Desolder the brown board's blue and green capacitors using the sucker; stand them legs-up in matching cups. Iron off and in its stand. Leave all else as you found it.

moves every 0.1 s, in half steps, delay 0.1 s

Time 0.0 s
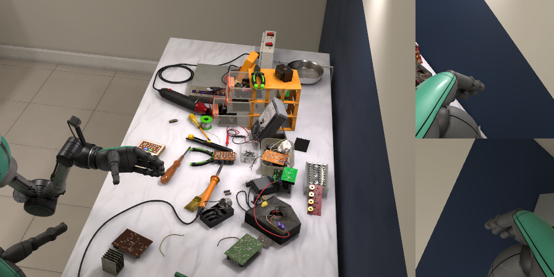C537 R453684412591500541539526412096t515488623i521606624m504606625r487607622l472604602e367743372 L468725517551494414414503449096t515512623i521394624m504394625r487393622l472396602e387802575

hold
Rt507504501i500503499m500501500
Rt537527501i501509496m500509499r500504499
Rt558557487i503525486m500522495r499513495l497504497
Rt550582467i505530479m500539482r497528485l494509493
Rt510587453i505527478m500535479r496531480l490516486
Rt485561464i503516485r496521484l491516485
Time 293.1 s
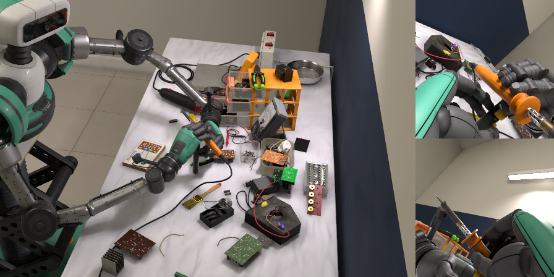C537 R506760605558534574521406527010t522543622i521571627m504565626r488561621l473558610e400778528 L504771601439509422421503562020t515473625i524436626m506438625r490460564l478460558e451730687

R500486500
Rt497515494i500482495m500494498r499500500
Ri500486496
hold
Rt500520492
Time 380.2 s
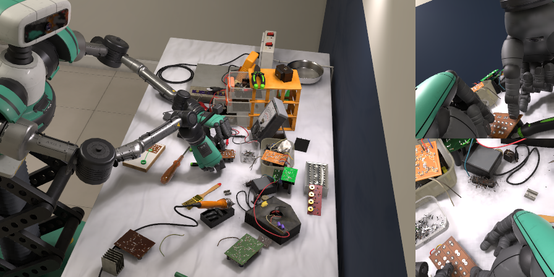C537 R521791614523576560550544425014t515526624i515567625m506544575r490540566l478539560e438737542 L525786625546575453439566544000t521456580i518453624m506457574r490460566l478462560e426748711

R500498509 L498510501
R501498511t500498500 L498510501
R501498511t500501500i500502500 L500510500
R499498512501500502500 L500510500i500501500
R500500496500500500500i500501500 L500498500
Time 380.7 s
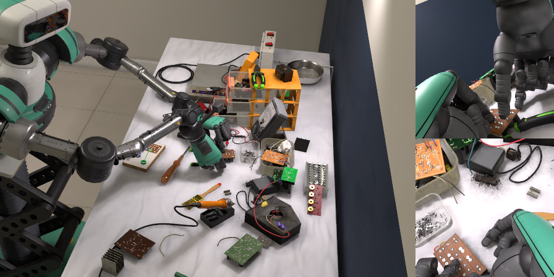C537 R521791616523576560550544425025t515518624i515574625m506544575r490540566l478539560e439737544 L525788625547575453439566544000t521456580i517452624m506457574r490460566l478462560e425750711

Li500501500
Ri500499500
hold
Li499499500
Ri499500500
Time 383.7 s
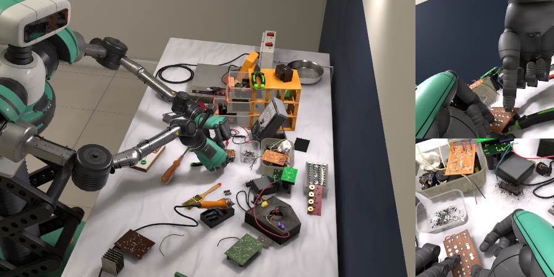C537 R522789616513572568577536447010t515529624i516564625m506544574r490540566l478539560e437738536 L524789626546575453439566544000t521455580i517452625m506457574r490460566l478462560e425750711

R505498491503468483500t499501501i499500501m500500501r500500501l501500500 L499504507
R505502493503466483500t499498501i499503501m500500501r500500501l500500501 L499506507i499497501
R506500495504466485500t499492503i499508503m500500502r500500502 L501506506i500503499
R507500492504466485500t500497501 L501506506i501505498
R505498493505466482500 L501506506i501507498
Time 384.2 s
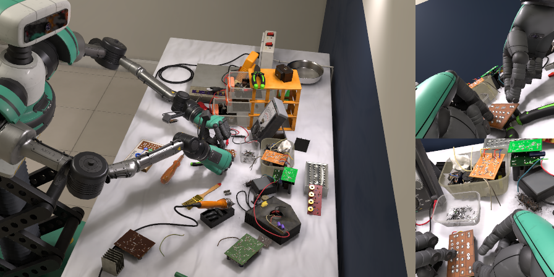C537 R523789614502569573594524475004t515533624i516559625m506544574r490540566l479539559e435739530 L524789627547575453439566544000t521455580i517449625m506457574r490460566l478462560e424750712

R507500492505466482500 L500508509i501508497
R507500492503468483500 L499510507i501508497
R508498494503468483500 Li501506497
R506500495503466483500
R508498494502466481500
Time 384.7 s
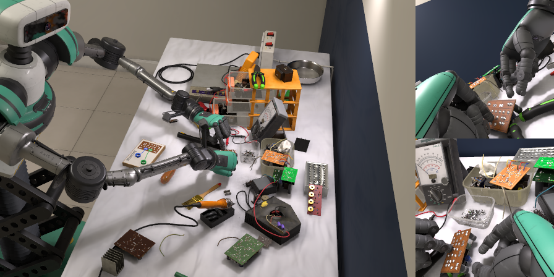C537 R524789612490567574599510505005t515532624i516561625m506544575r490540566l479539559e434743530 L524789629547574453439566544000t521455580i517450625m506457574r490460566l478462560e423750712

R506500495501470484500 Li502511496
R502500499502482490500 Li502513495
R500500500 Li502513495
Li502511495
Li502511495
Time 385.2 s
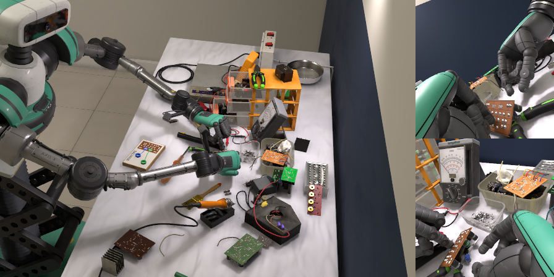C537 R525789612483567573598500522005t515532624i516561625m506544575r490540566l479539559e434747535 L524790629546575453439566544000t521455580i519461621m506457574r490460566l478462560e423751712

Li500498501
R500498500498502501500 Li499496502
R497502508496514500500 Li499496502
R496506520491526500500e502476472 Li499495502
R493510528491532500500 Li499494502
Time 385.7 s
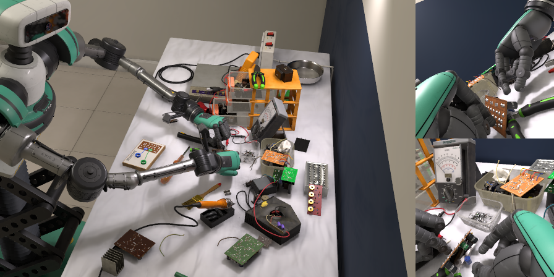C537 R525789613488568572599501515005t515532624i516561625m506544575r490540566l479539559e433747534 L524790629546575453439566544000t521456580i518458622m506457574r490460566l478462560e423751712

R493508528493530499500 Li499494502
R493510523496520500500
R499508516 Li499496502
R500508513500502500500 Li499496502
R499508512i499501500 Li499497501
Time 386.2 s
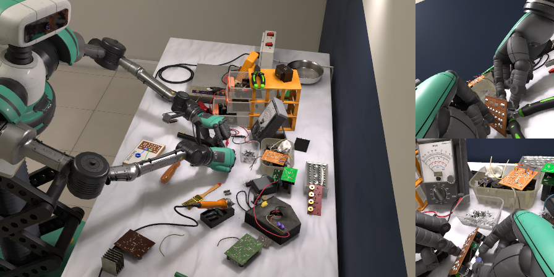C537 R525792618501572569600501497004t515533624i516560625m506544575r490540566l479539559e435741532 L524790629547575453439566544000t521456580i517452624m506457574r490460566l478462560e423751712

R499508512500500500500 Li500501500
Ri499502500 Li500499500
Rt501498501 Li500499500
Rt501497501
Ri499503501 Li500501500
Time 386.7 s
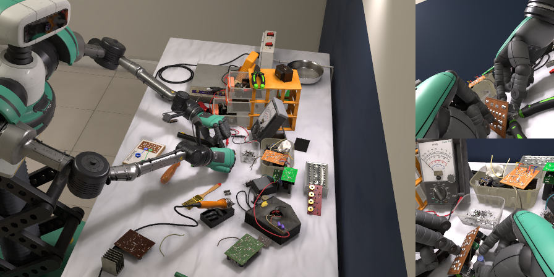C537 R525793619502572569600500497003t514534624i516560625m506544575r490540566l479539559e435742533 L524790629547575453439566544000t521456580i517452624m506457574r490460566l478462560e423750712

hold
Rt502496501i499504501
L499504498i500499500
L500504500
Rt502495501i499504501 Li500498501
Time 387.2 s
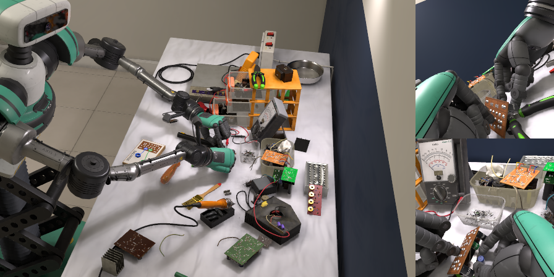C537 R525793619502572569600500497003t514534624i516560625m506544575r490540566l479539559e435742533 L524790629547575453439566544000t521456580i517453624m506457574r490460566l478462560e423751712

R498502505 L499504503
Ri499505501 Li499497501
Rt502495501
Rt502494501
hold
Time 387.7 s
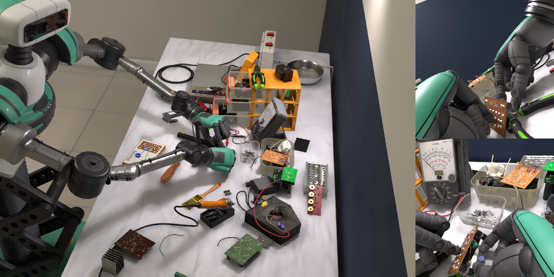C537 R525793619502572569600500497005t515533624i515563626m506544575r490540566l479539559e435742533 L524790630547575453439566544000t521456580i517452625m506457574r490460566l478462560e422751712

Ri500501500
hold
Rt500498501i500498500
Rt500503501i501494500
Rt500504500i501493499
R499502503t500505500i501492500
Rt501506500i501494500
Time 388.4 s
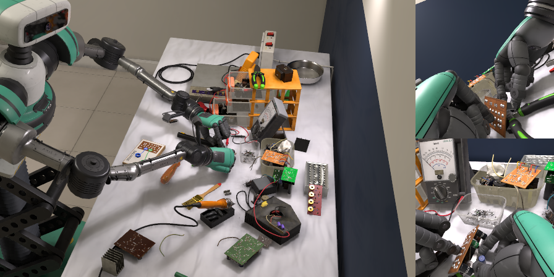C537 R525793619501572569600501497002t515534625i516559626m506544575r490540566l479539559e435742533 L524790630547575453439566544000t521456580i517452625m506457574r490460566l478462560e422751712

Ri501494500
Rt501503499
Rt501507497i501491497m500500498r500500498l500500499
Rt501508497i501493497m500500497r500500497l500500497
Rt501507498i500496499m500500497
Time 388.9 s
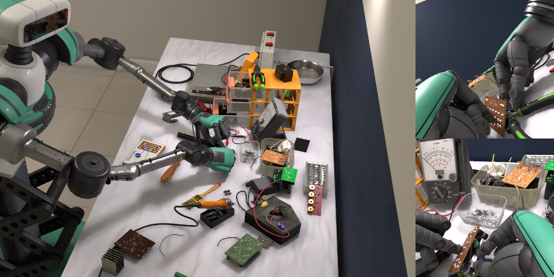C537 R525793619501572569600501498000t514535625i517552626m506544574r490540566l479539559e435742533 L524790630547575453439566544000t521456580i517451625m506457574r490460566l478462560e422751712

Rt501508499i500498500m500500497r500500497l501500497
R500500500t501509498m500500497r500501498l500501498 Li500501500
Rt502509498i501496499m500500497r500501498
Rm500500497r500501498l500501499
Rl500500499
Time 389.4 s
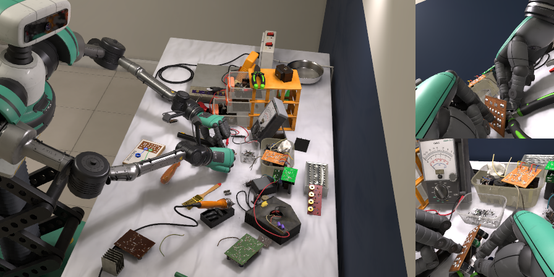C537 R524793619501572569600501498000t514539625i517550625m506544569r490541561l478540555e435742533 L524790630547575453439566544000t521456580i517451625m506457574r490460566l478462560e422751712

Rr499501498
Rm500500499l500500499 Li500502499
hold
Li500503499
Li500499500
Li500500501
R502498499t502506498i500496499 Li500501500
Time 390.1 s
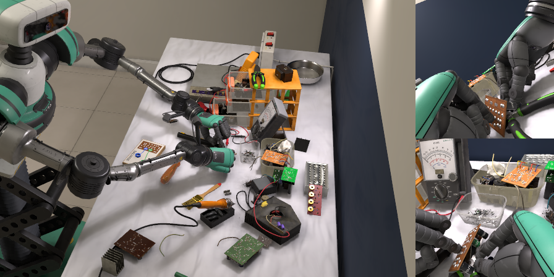C537 R524793619501572569600501498000t514539625i517550625m506544567r490542559l478540554e435742533 L524790630547575453439566544000t521456580i517451625m506457574r490460566l478462560e422751712

R500492496t501501499i499502500m500500503r500499503l501500502 Li500501500
R500488491t501495499i498509500m500500506r500499505l500500502 Li500503499
R499486489t501493500i498514501m500500506r500500504l501498504
R500488487m500500505r500501503l501498503e500488487 Li500502499
R500492482i499505500m500500502r500500502l501499503
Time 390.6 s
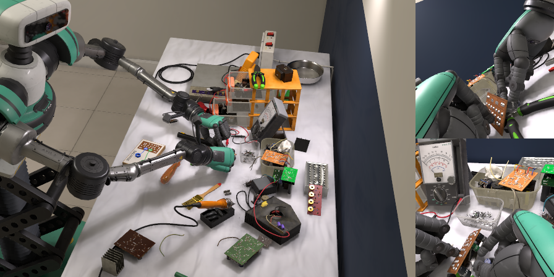C537 R525791617501572570600501497004t515533624i515561626m506544573r490541564l479539558e435740530 L524791630546575453439566544000t521456580i517454624m506457574r490460566l478462560e423751712

R500494478m500500501 Li500499500
R498494477r500499501
R499496480r500499501 L500498500
hold
hold
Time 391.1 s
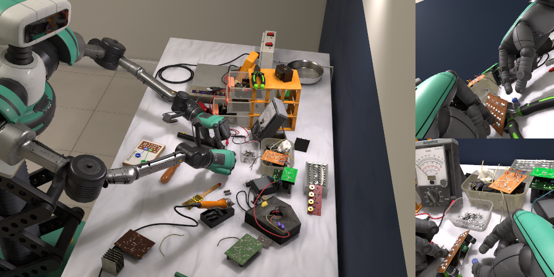C537 R525790612501572569600501497006t515532624i515562626m506544574r490540566l479539559e434740527 L524790629546575453439566544000t521456580i518455624m506457574r490460566l478462560e423751712

hold
hold
R498506505
R496512511
R497514512
R500510509
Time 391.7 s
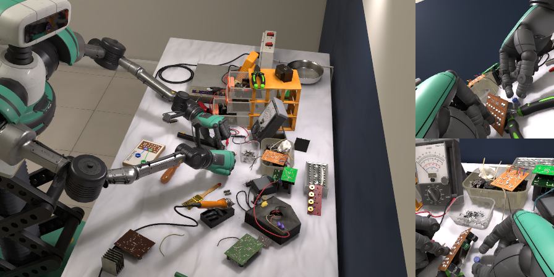C537 R524791614501572570600501498006t515532624i515562626m506544574r490540566l479539559e434740528 L524790630546575453439566544000t521456580i518455624m506457574r490460566l478462560e423751712

R501508506
R500508504
hold
hold
hold
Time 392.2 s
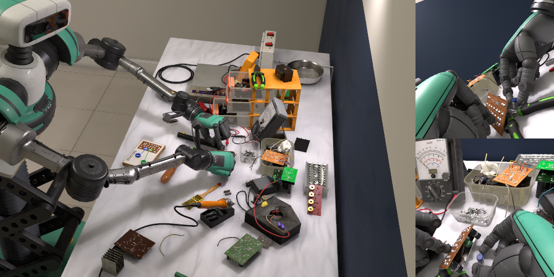C537 R524793615501572569600501498006t515532624i515562626m506544574r490540566l479539559e434741530 L524790630546575453439566544000t521456580i518455624m506457574r490460566l478462560e423751712

Rt500505500i501494500
hold
Rt500505500i501494500
Rt500502500i500496500
Rt501505498i501494498m500500499r500500499
Rt501506498i501493497m500500497r500500497l500500498
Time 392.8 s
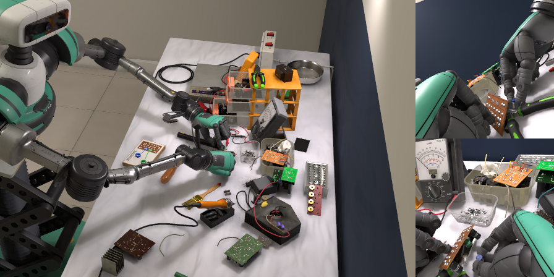C537 R524793615501572569600501497000t515535625i516557627m506544574r490540566l479539559e434741530 L524790630546575453439566544000t521456580i518455624m506457574r490460566l478462560e423751712

Rt501509497i502492497l501500497
Ri501492498m500500497r500500497
Rt501508498m500500497r500500497l501501497
Rm500500497
hold
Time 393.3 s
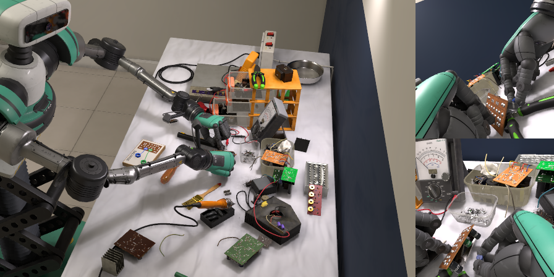C537 R524793615501572569600501497000t515536624i516556626m507544569r490540561l479539555e434741530 L524790630546575453439566544000t521456580i518455624m506457574r490460566l478462560e423751712

Rm500500497r500501498l500501499
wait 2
R498488496
R499478489
R499466480
R499464474
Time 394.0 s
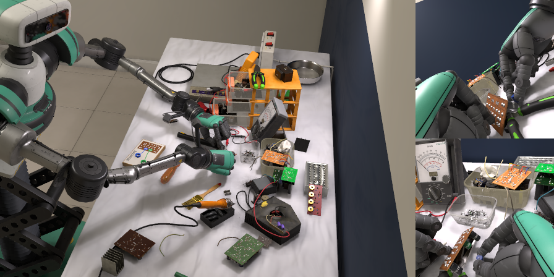C537 R524791614501572570600501497000t515536624i516556626m507544566r490541559l479541554e434741528 L524790630546575453439566544000t521456580i518455624m506457574r490460566l478462560e423751712

R498474483
hold
hold
R500500500
hold
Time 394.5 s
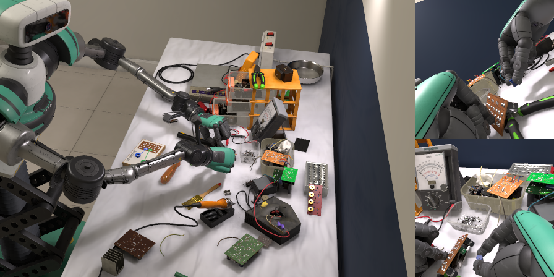C537 R524786611501572569600501498000t515536624i516556626m507544566r490541559l479541554e434739525 L524790630546575453439566544000t521456580i518455624m506457574r490460566l478462560e423751712

hold
R473488495e492488475 L500498496
R449478491 L501496493
R437474488 L500494491
R433478490500498500500 L498496492
R430482494500494500500 L500496491
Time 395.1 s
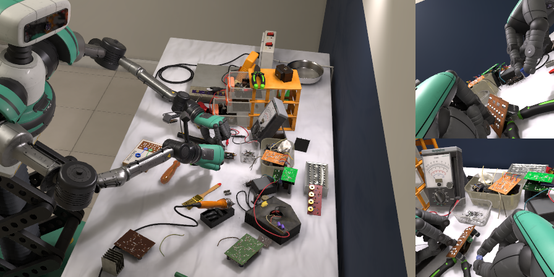C537 R513782609502572569600500497000t515536624i516556626m507544566r490541559l479541554e429737514 L524790628547575453439566544000t521456580i518455624m506457574r490460566l478462560e423750712

R428486497500490500500 L500494491
R425492501500486500500e476492460 L500494491i499497501
R424494503501484502500 L500496491
R424498503501482502500 L500496491i500498501
R424498503500480500500 L500496491i500498501
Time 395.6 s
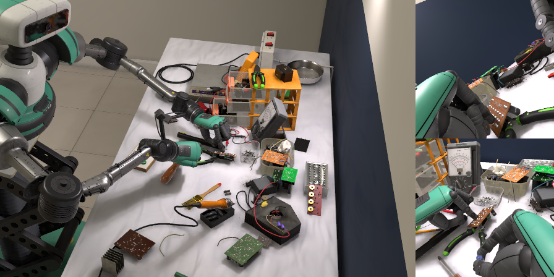C537 R495780608495572569600500507000t515536624i516556626m507544566r490541559l479541554e423736506 L525789626546575453439566544000t521456580i517453624m506457574r490460566l478462560e424750711

R424498503500480500500 L500498491
R424498503501482502500e478488473 L501494493
R425498505501482502500 L501472497
R425496505500482500500 L496446502
R424498503500482500500 L482434509500506504500
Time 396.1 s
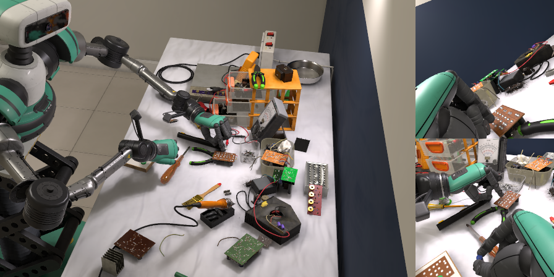C537 R475779609484572568597500523000t515536624i516556626m507544566r490541559l479541554e417735498 L525785624546575453439566544000t521456580i518452624m506457574r490460566l478462560e426748711

R424500503500482500500 L464438517500514513500
R431506504501484502500 L443456530501520520500
R443514505501486502500 L430478538501524524500
R464526504500490500500e494502496 L422490542500526527500
R487532500 L422492540500528529500
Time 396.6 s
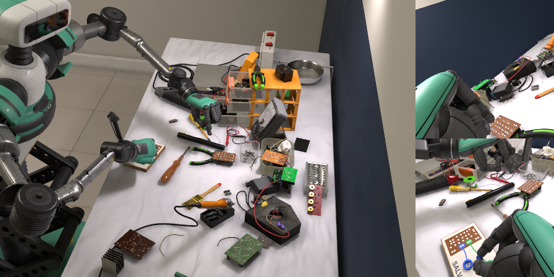C537 R457781610475572565593500536000t515536624i516556626m507544566r490541559l479541554e411735493 L511774630528580447438557554000t521456580i518452624m506457574r490460566l478462560e424726721

R497522499 L421492538501528530500
R500510500 L421494538501528530500
L421494538500528529500
L421494538502530528500
Rt502507498r500501499 L420492536502530528500
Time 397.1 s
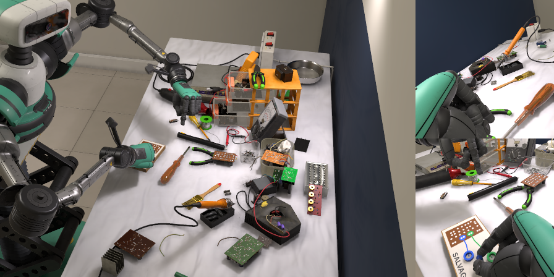C537 R457785610474572565593500537000t515536624i516556626m507544566r490541559l479541554e411736494 L489772640495583444440543568000t521456580i518452624m506457574r490460566l478462560e414716727

L425492534501526526500
L452496521500518518500
hold
L498500501
hold
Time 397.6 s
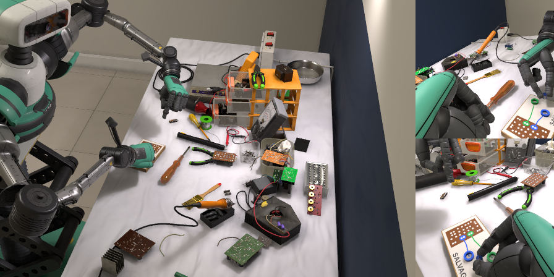C537 R457785610474572565593500537000t515536624i516556626m507544566r490542559l479541554e411736494 L476770645475580446446534577000t521456580i518452624m506457574r490460566l478462560e408717729

hold
R498502510
R499504521
R501506524
R501504524
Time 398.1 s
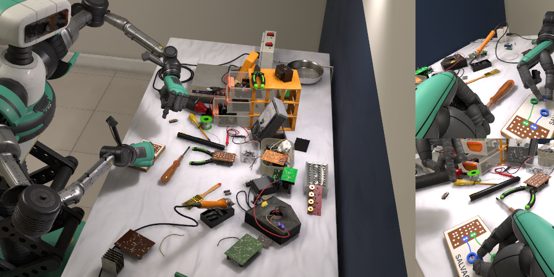C537 R457786613474572565593500537000t515536624i516556626m507544566r490542559l479541554e412737495 L476770645475580446446534577000t521456580i518452624m506457574r490460566l478462560e408717729

R499504525
R499506521
R500508513
R500508504
hold
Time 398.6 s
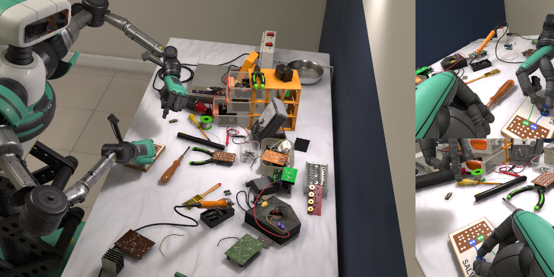C537 R457787618474572565593500537000t515536624i516556626m507544566r490542559l479541554e415741499 L476770645475580446446534577000t521456580i518452624m506457574r490460566l478462560e408717729

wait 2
R500500500
R500502500
R500504500
R500504500
R500504500
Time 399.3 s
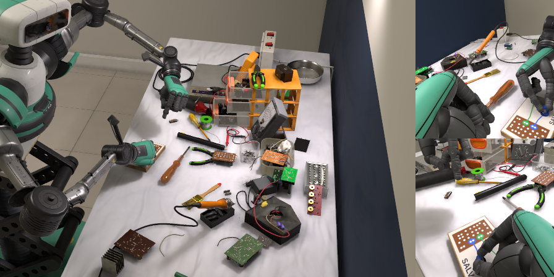C537 R457788618474572565593500537000t515536624i516556626m507544566r490542559l479541554e415742499 L476770645475580446446534577000t521456580i518452624m506457574r490460566l478462560e408717729

R500504500
hold
hold
hold
Rt501503500i501496499
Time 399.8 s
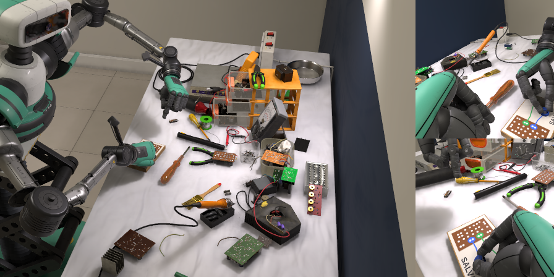C537 R457789618474572565593500537000t515536624i516556626m507544566r490542559l479541554e414742499 L476770645475580446446534577000t521456580i518452624m506457574r490460566l478462560e408717729

Rt501500500i500499500
R500500500t500499500i500501500
Rt500499500i500502500
Rt500498499i500502499
Rt500497500i500503500
